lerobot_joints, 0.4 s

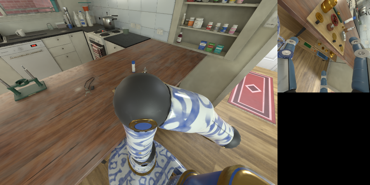R joints 127 -8 -8 139 46 83 -76, 71 -243 97, 77 -26 -58, -1 -92 40, 142, tips 0 -82 147, 71 41 147, -71 41 147. Torso joints 419. Base. Head -46 46. Camera -4 93 555, 48 -50 -72, -72 -69 0
{"j1.pos": 126.9, "j2.pos": -8.4, "j3.pos": -8.2, "j4.pos": 139.3, "j5.pos": 46.1, "j6.pos": 83.3, "j7.pos": -76.0, "grip.pos": 100, "thumb_x.pos": 0.0, "thumb_y.pos": -81.8, "thumb_z.pos": 146.7, "index_x.pos": 70.7, "index_y.pos": 40.8, "index_z.pos": 146.7, "middle_x.pos": -70.7, "middle_y.pos": 40.8, "middle_z.pos": 146.7, "t1.pos": 419.3, "forward.pos": 0.0, "left.pos": 0.0, "turn_left.pos": 0.0, "pan.pos": -46.3, "tilt.pos": 45.7}

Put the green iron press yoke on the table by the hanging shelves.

{"j1.pos": 118.4, "j2.pos": -16.3, "j3.pos": 0.2, "j4.pos": 138.2, "j5.pos": 50.3, "j6.pos": 74.4, "j7.pos": -76.6, "grip.pos": 86, "thumb_x.pos": 0.0, "thumb_y.pos": -68.1, "thumb_z.pos": 146.9, "index_x.pos": 58.5, "index_y.pos": 33.8, "index_z.pos": 147.0, "middle_x.pos": -58.5, "middle_y.pos": 33.8, "middle_z.pos": 147.0, "t1.pos": 419.3, "forward.pos": 0.2, "left.pos": 0.0, "turn_left.pos": 0.0, "pan.pos": -46.1, "tilt.pos": 45.7}
